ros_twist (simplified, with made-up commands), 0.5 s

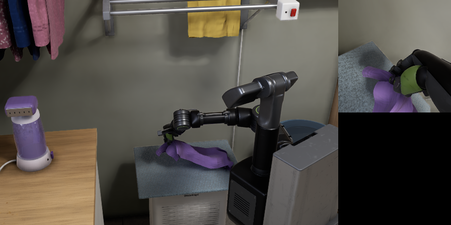R 599 -66 157, 5 -2 -100, 94 -34 6, 0, tips 19 50 108, 26 66 113, 6 63 114, -12 48 55, -26 46 51. Camera -578 814 1149, 70 -52 -50, -60 -80 -1

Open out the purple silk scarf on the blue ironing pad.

twist: {linear: {x: 0.004, y: 0.013, z: 0.004}, angular: {x: 0.00, y: 0.00, z: 0.00}}
gripper: {position: 0.000}
thumb: {thumb_x: 0.000, thumb_y: 0.000, thumb_z: 0.000}
index: {index_x: 0.000, index_y: 0.000, index_z: 0.000}
middle: {middle_x: 0.000, middle_y: 0.000, middle_z: 0.000}
ring: {ring_x: 0.000, ring_y: 0.000, ring_z: 0.000}
little: {little_x: 0.000, little_y: 0.000, little_z: 0.000}
